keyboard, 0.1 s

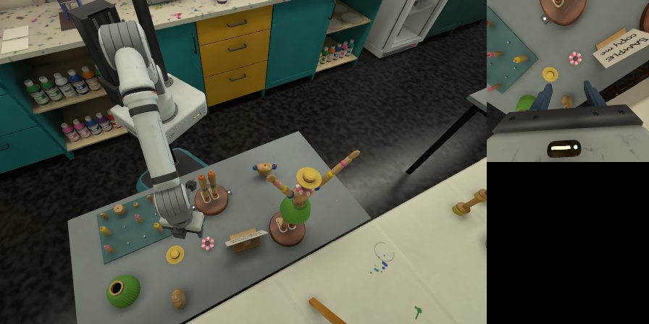R -160 746 258, 0 100 1, 99 0 -15, 62. Base. Camera 1662, 1 82 57, 100 -1 0

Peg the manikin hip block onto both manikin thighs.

> a5 f13 s22 q4
